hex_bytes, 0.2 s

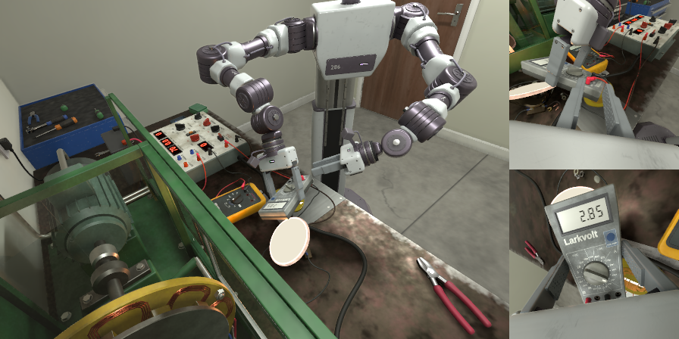R 29 568 567, 17 84 -52, -78 44 46, 87. L 112 523 625, -90 40 15, 26 22 94, 30. Camera 676, -7 62 78, 99 11 0

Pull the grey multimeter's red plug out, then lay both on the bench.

7E17ED7FE8257FE7F14107FF7F08327F87ED806B56
